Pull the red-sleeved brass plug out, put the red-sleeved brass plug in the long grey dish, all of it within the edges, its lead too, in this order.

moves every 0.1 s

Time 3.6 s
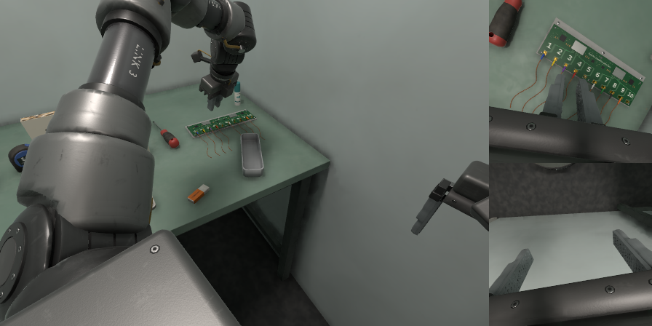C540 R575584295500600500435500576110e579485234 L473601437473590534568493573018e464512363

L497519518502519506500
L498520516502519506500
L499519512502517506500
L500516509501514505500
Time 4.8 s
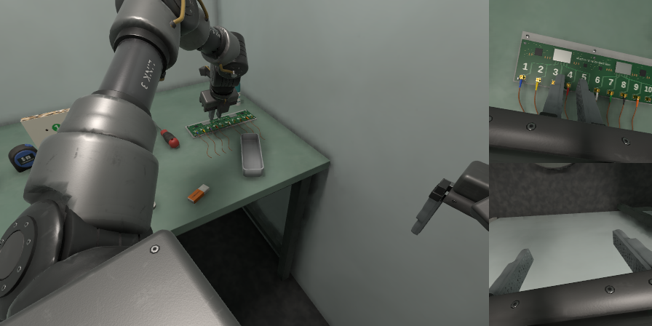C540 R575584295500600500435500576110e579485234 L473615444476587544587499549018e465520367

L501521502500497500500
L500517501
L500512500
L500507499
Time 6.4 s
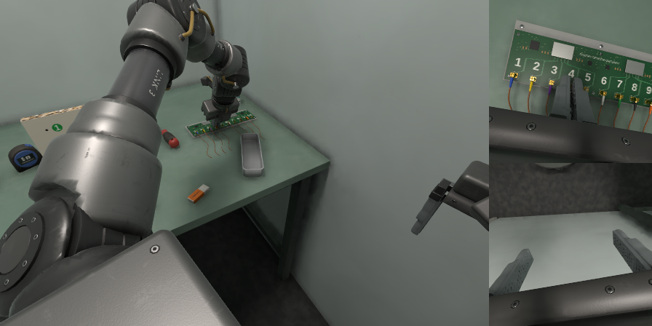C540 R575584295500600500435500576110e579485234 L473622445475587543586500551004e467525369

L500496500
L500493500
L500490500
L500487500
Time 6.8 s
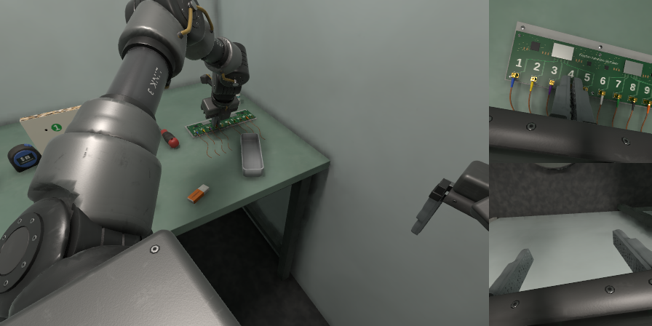C540 R575584295500600500435500576110e579485233 L473619444475587542586500551004e467524368

L500487500
hold
L500499500
L500500500
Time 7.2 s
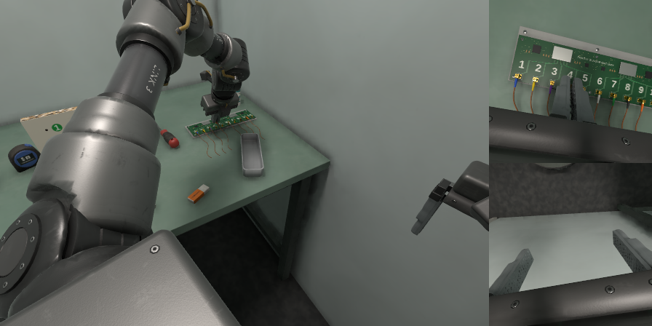C540 R575584295500600500435500576110e579485233 L473617444475587543586500551004e467523367

hold
hold
hold
L501491499
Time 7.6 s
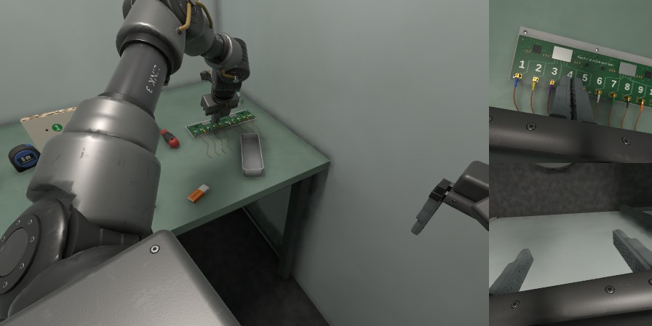C540 R575584295500600500435500576110e579485234 L473617444475587543586500551004e467523368

L501480498
L502468497500503500500
L503459495500505500500e488476489
L506451492500508500500e482472486
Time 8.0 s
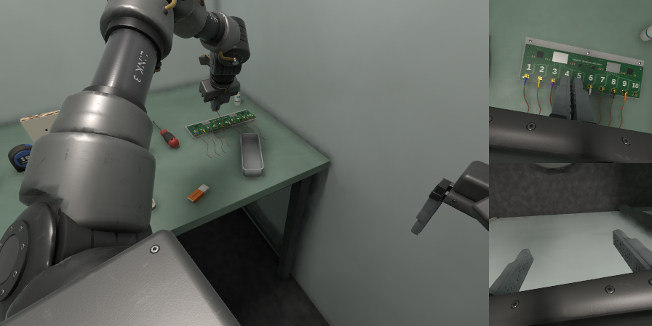C540 R575584295500600500435500576110e579485234 L474603443477587544588499547004e464515364

L510449488500511500500e479472485
L518455477499512501500e479473483
L526467466499512501500e484476484
L532483459500512501500e485484488
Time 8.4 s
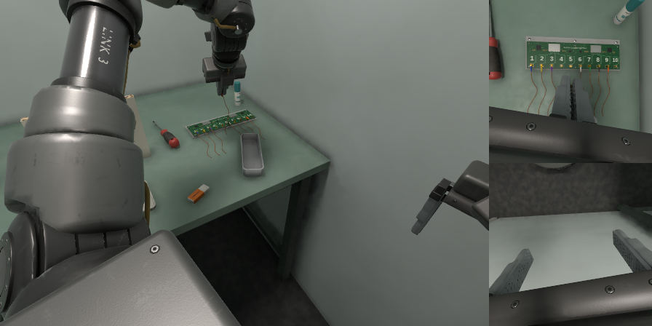C540 R575584295500600500435500576110e579486234 L482586432485587548595500531004e455504358

L535494455500512500500e489489491
L535501455499512500500e493495495
L534502456499512500500e497497497
L530502461499510500500e502497498
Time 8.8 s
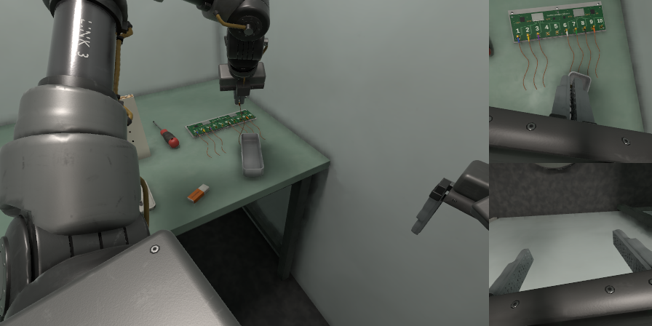C540 R575584295500600500435500576110e579485233 L496585414493586550599500514004e452500355

L525502468499508500500e505495497
L519502476499506500500e504499500
L513501484500504500500e500505504
L506501492
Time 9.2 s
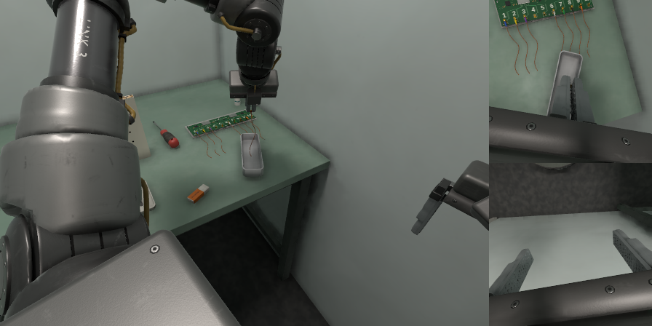C540 R575584295500600500435500576110e579485234 L503586406497587550600500506004e453500355

hold
hold
hold
hold
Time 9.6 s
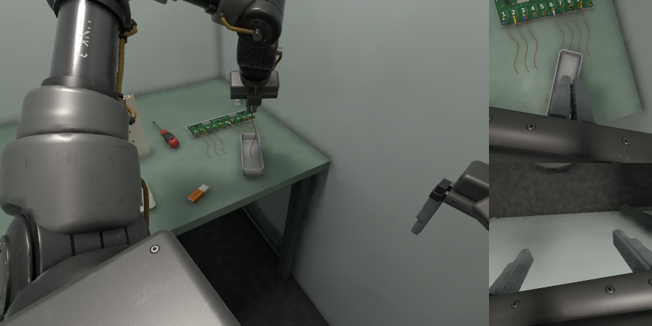C540 R575584295500600500435500576110e579485234 L504586405497587550600500506004e453501355

hold
hold
hold
hold
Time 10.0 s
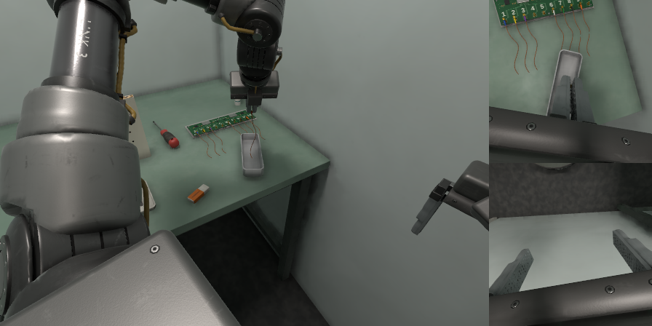C540 R575584295500600500435500576110e579485233 L504586405497587550600500506004e453501355

hold
hold
hold
hold
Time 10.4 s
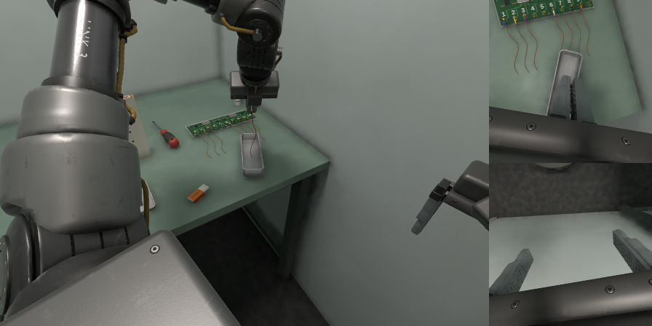C540 R575584295500600500435500576110e579485233 L504586405497587550600500506004e453501355

hold
hold
hold
hold
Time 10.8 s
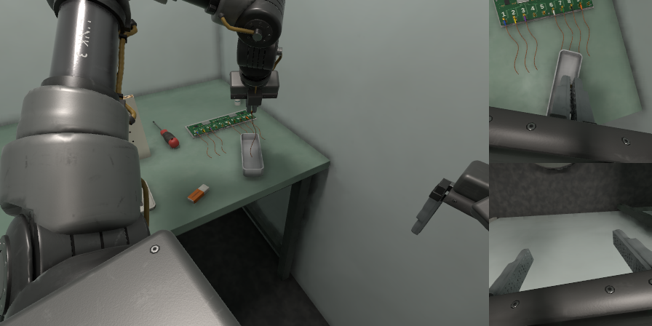C540 R575584295500600500435500576110e579485234 L504586405497587550600500506004e453501355

hold
L500508500
L500517501
L500526503500501500500
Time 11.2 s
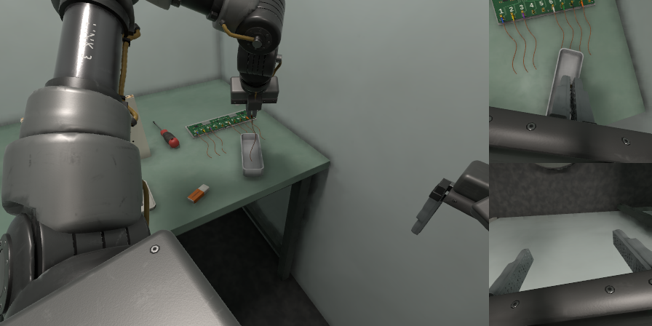C540 R575584295500600500435500576110e579485234 L504590406497587550600500506004e454502356

L500530506
L500530510500501499500
L500528514
L500525518
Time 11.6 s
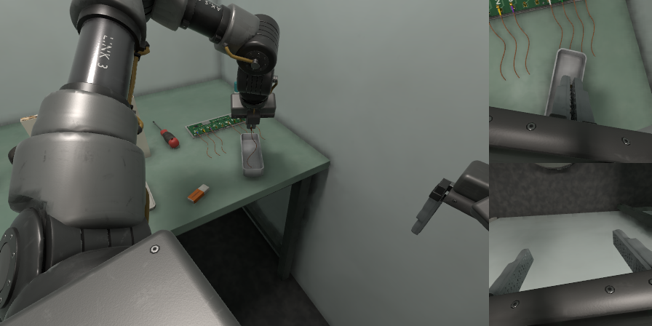C540 R575584295500600500435500576110e579485234 L504603410498587550600500505004e456509361

L499524520
L499525520500500500500
L499527517
L499528513
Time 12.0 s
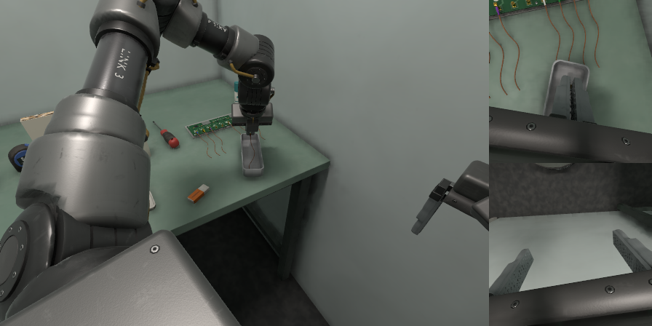C540 R575584295500600500435500576110e579485233 L503614418497587550600500505004e459516365

L499528509
L500522504
L500516501
L501507500
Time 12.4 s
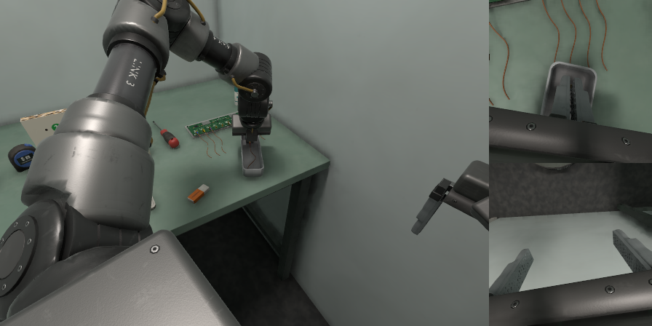C540 R575584295500600500435500576110e579485233 L503622420497587550600500505004e461522367

L500502499
hold
hold
L500500500
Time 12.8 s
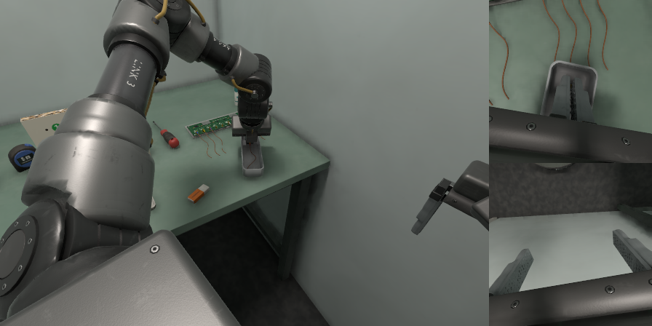C540 R575584295500600500435500576110e579485234 L503622420498587550600500505004e461522368

L500500500500500500510
hold
hold
hold
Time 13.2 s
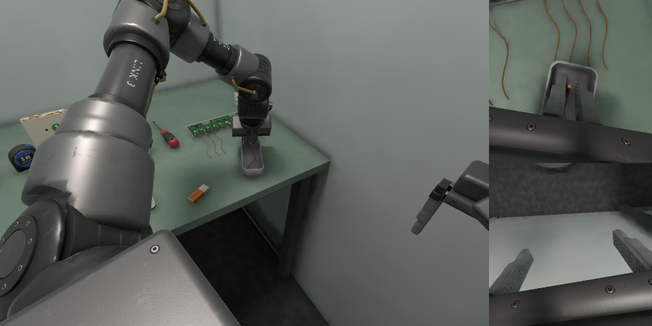C540 R575584295500600500435500576110e579485234 L503623420498587550600500505014e461523368

L500496500
L500491499
L500482497
L500473495
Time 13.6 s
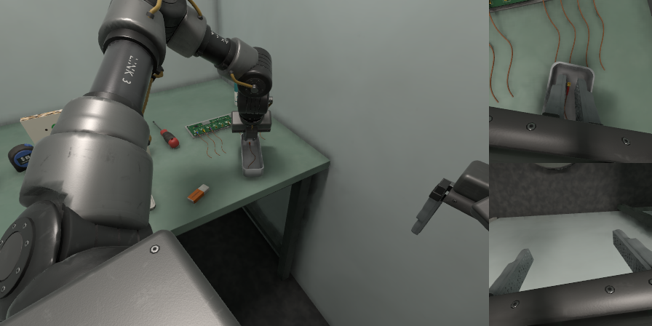C540 R575584295500600500435500576110e579485233 L503617419498587550600500505014e460520367

L501464492e490481491
L501459485e489478489
L501459480
L501463478
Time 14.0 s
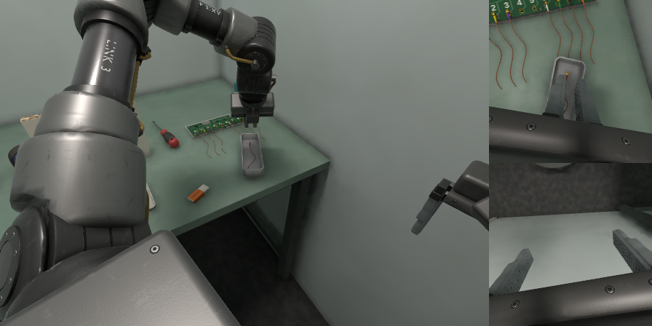C540 R575584295500600500435500576110e579485234 L504601413498587550600499505014e456511362

L501472481
L501480485
L500489491
L500495496
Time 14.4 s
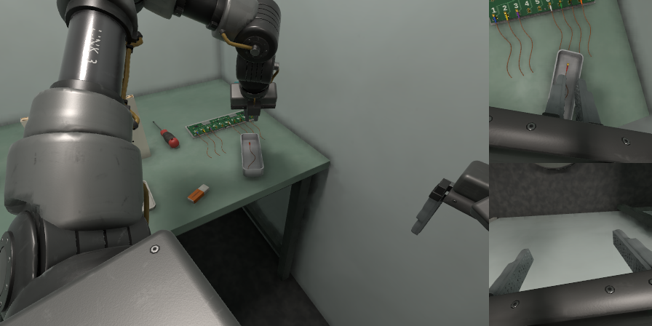C540 R575584295500600500435500576110e579485234 L504594408498587550600500505014e454505358

hold
hold
hold
hold
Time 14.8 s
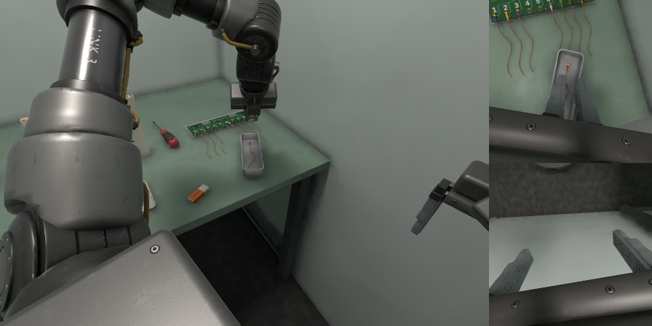C540 R575584295500600500435500576110e579485234 L504594408498587550600500505014e454505358

hold
hold
hold
hold
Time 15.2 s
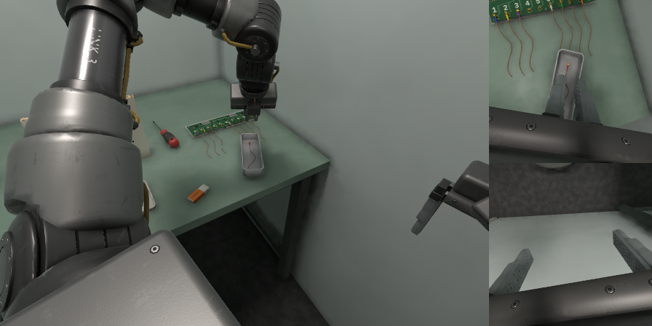C540 R575584295500600500435500576110e579485234 L504594408498587550600500505014e454505358

hold
hold
hold
hold
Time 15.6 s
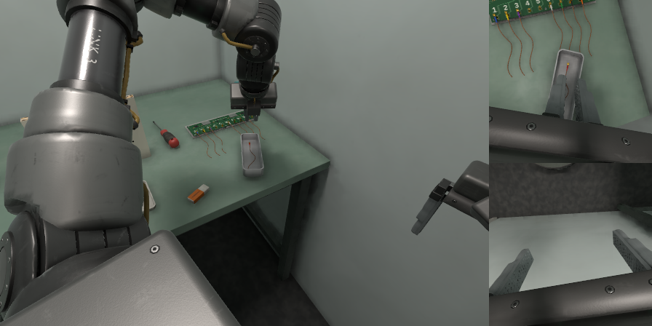C540 R575584295500600500435500576110e579485234 L504594408498587550600500505014e454505358

hold
hold
hold
hold
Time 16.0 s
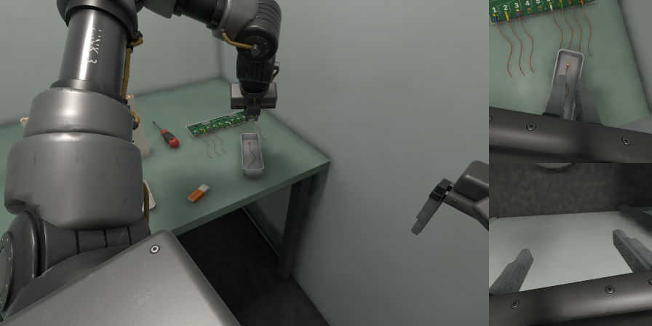C540 R575584295500600500435500576110e579485234 L504594408498587550600500505014e454505358

done
